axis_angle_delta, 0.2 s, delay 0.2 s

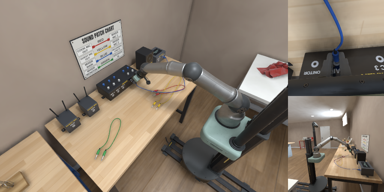R 758 144 50, 50 0 -87, 0 100 0, 12. Base. Camera 130 800 878, 42 -52 -74, -77 -63 1

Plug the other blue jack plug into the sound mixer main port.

position: 2.0 0.0 0.0; rotation: 0.03 -0.99 0.14 0.6; gripper: 0.0
base: 0.0 0.0 0.0
